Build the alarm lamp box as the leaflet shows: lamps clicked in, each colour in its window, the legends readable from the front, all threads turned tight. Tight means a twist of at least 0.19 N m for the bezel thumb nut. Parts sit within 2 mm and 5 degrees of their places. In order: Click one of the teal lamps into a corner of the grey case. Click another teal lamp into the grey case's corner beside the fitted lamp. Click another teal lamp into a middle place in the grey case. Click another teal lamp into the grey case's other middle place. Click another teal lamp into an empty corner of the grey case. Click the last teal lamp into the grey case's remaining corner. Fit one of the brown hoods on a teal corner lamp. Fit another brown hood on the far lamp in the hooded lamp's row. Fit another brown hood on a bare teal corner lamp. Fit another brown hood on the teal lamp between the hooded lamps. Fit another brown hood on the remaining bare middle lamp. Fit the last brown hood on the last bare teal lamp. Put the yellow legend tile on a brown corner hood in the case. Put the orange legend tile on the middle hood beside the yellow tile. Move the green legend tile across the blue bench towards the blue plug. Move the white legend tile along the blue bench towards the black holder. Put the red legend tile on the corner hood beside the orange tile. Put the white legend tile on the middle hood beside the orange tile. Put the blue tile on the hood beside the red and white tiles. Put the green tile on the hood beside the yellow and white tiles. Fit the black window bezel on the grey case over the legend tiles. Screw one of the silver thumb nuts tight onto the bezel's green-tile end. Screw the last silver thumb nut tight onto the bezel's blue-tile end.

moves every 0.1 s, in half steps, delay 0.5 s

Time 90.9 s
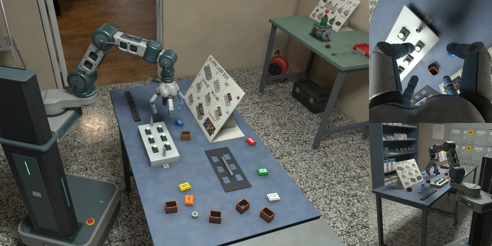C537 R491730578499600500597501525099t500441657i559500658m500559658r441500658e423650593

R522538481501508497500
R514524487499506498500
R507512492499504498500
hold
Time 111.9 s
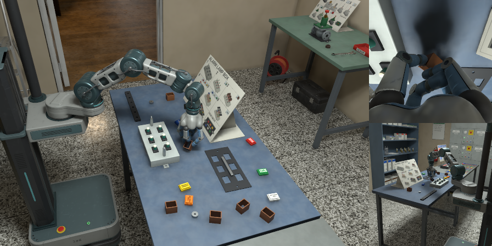C537 R513754550494599485592500461028t500478658i488500635m500525659r523500598e451666574

R494504501459432489500
R496506502465440488500
R496510502475454490500
R498516501485472492500
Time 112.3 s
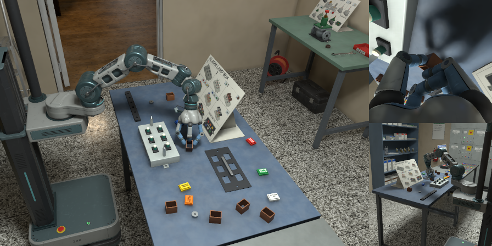C537 R513755550504590457600500510028t500478658i488500635m500525659r523500598e450663585

R498514501
R497510499
R500504500500500500500
hold
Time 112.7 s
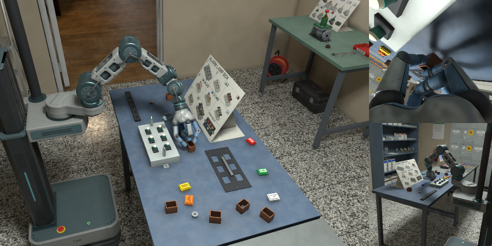C537 R513756550532577444587500550028t500478658i488500635m500525659r523500598e444657589

Rt500501499m500496498
Rm500495497
Rt500496498m500503499
hold
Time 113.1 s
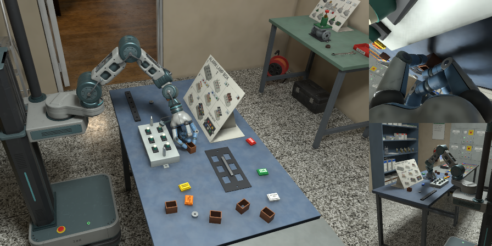C537 R513758550536574444584500554028t500477658i488500635m500524659r523500598e444657590

Rt500496499m500504500
Rt500493500m500505500
Rt500493501m500505500
Rt500496501m500504500
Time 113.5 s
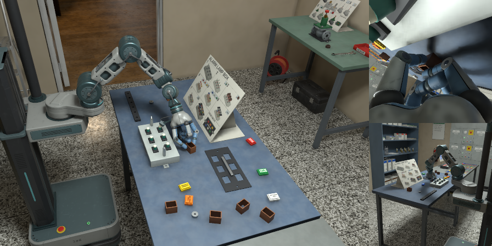C537 R513758550536574444584500554030t500476658i488500635m500524658r523500598e444658590

Rm500503500
hold
hold
hold
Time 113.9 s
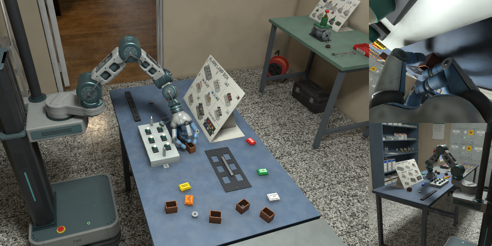C537 R513758550536575444584500554042t500468657i488500635m500530658r523500598e444658590

R500494500
R500486500
R500478500
R500470500
R500460500
R500454500
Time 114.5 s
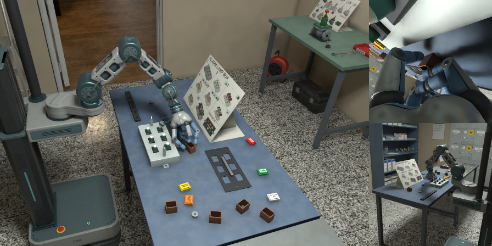C537 R513758550536575444584500554046t500467657i488500635m500532658r523500598e444657590

R499470498
R499490498
hold
R500500500
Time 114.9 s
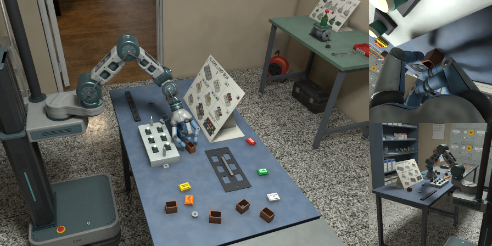C537 R513753550536575444584500554046t500467657i488500635m500532658r523500598e441654589

hold
R502498499506500504500t500492500i540500521m500508500r466500548
R505498496517500512500t500483500i557500523m500517500r430500559
R506496488526500516500
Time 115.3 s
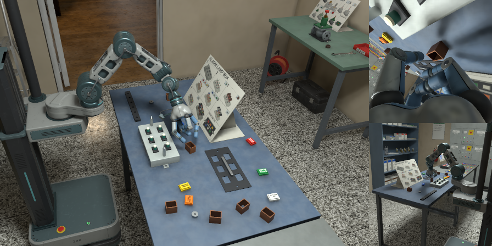C537 R513748550536575444584500554046t500467657i488500635m500532658r523500598e439652589

R506494488528500517500i533500505
R506494490528500517500r475500506
R505494493528498517500
R506496490528498517500
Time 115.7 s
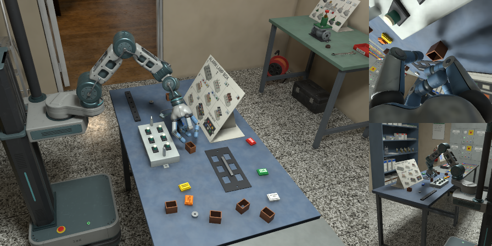C537 R513747550533579448584500554060t500460658i517500653m500539658r505500631e438652587

R505498491529500519500
R505498493531500518500
R505498493530500516500
R505498491528500517500
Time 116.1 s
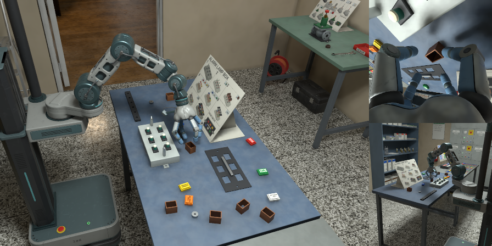C537 R514747549522591465584500554080t500450658i549500658m500549658r452500657e439652578

R505498491528500517500
R504500494522500514500
R500500496512500507500
hold
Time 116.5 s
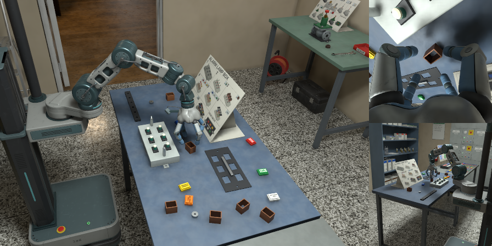C537 R515746548510598485584500555080t500450658i550500658m500549658r450500658e443657570

hold
hold
R500510500t500506500i494500500m500494500r506500500
R499518503t500503499i495500499m500495499r505500499
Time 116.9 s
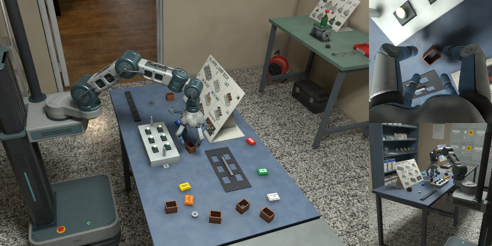C537 R515746547500600499584501555080t500450658i550500658m500549658r450500658e447664563

R499522503t500513497i480500495m500480495r520500495
R499522503t500505500i495500500m500495500r505500500
R499528503i497500501m500497501r503500501
R500534500t500501502i501500502m500501502r499500502
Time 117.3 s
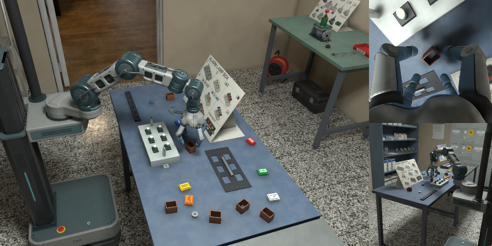C537 R515747547500600500584500555079t500451658i549500658m500549658r451500658e447664562

R500528500t500505499i491500498m500491498r509500498
R500516500t500518494i473500490m500473490r527500490
R500506500t500505498i493500498m500493498r507500498
R500502500t500496502i507500503m500508503r492500503
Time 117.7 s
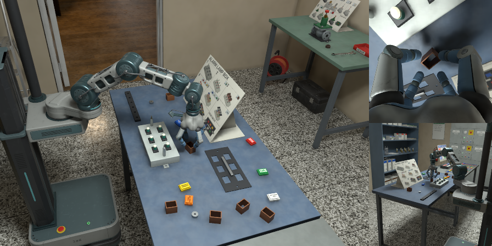C537 R515752547500600500584500555060t500460657i539500657m500538657r461500657e448665562

Ri510500503m500516505r490500503
Rt500495502i509500503m500511503r490500503
Ri504500501m500504501r497500501
Rt500512500i488500500m500489500r512500500
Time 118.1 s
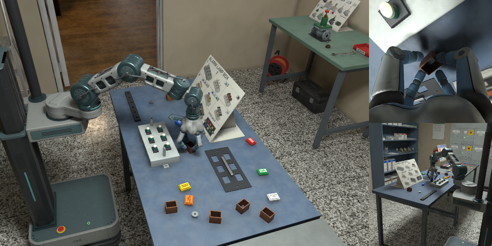C537 R515756547500600500584500555033t500472654i529500655m500524653r471500655e449666562

R500502500
Rt500512500i487500500m500488500r513500500
Rt500500499i497500499m500498499r503500499
Rt500500499i494500497m500498498r505500497
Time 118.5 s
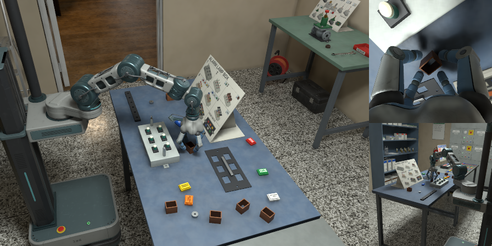C537 R515756547500600500584500555056t500463657i539500658m500538657r461500658e449666562

R500502500500498500500t500501498i492500496m500497497r508500496
hold
R500498500
R498492501500502500500
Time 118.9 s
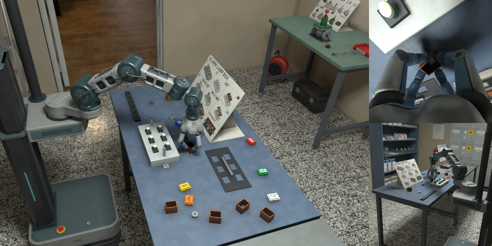C537 R515756547500600500584500555033t500475657i530500659m500526657r470500659e449666562

R497484499m500499500
R490466498500506500500
R479444494500510500500
R463426489500512500500
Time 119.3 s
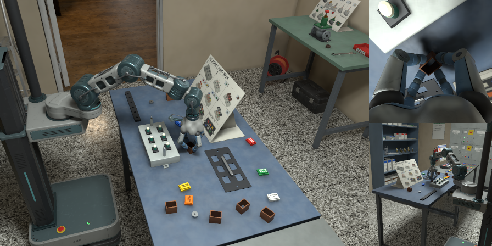C537 R515756547500600500583500555031t500475656i529500658m500525655r470500658e449666562

R448420485500514500500
R433432481500514500500e433440490
R416454478501514502500
R418480478501514502500
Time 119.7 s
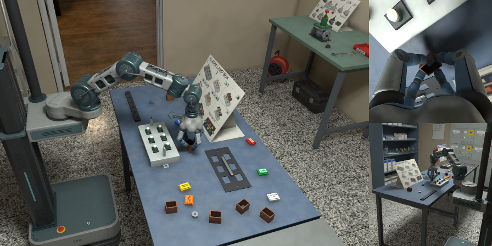C537 R513749547500600500586500552031t500475656i529500658m500525655r470500658e446662562

R434502483501514502500
R455514491501512502500
R471516492501512502500
R486510494501510502500
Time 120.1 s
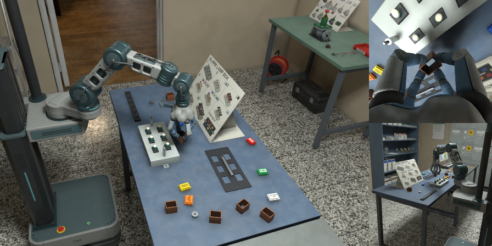C537 R499736543501600500590499543031t500475656i529500658m500525655r470500658e432649561

R495504498501506502500
hold
hold
R501510502m500498499
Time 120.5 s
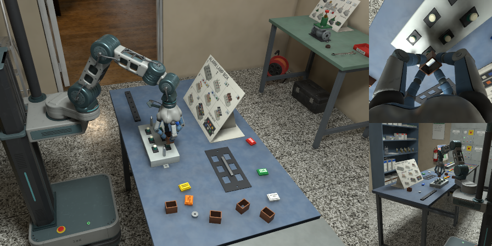C537 R489737540501600500594499534031t500475656i529500658m500525655r470500658e425645560

R502522504500498500500
R501528502
R500526500
R500520500m500499500
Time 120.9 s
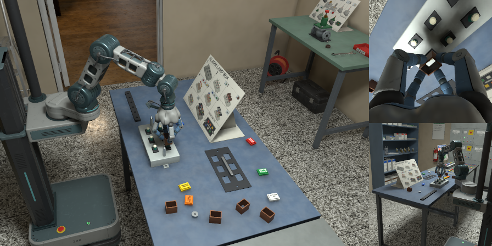C537 R488738540500600500595500531031t500475656i529500658m500525655r470500658e425645560

R500514500
R500510500
R500508500
R500508500
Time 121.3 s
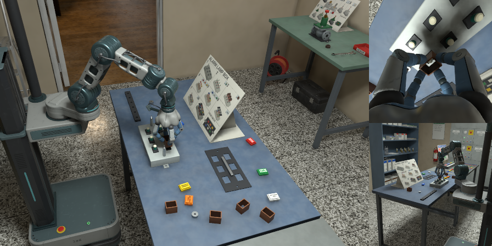C537 R488743540500600501595500532030t500475656i529500658m500524655r470500658e427646559

R500508500
hold
Rm500498499
Rr507500497
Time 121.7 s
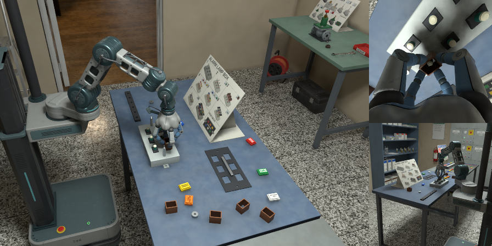C537 R488745540500600500595500532031t500475656i529500658m500524655r470500658e428647559

hold
hold
R500498500i496500499m500499500r504500499
Ri501500500m500501500r500500501
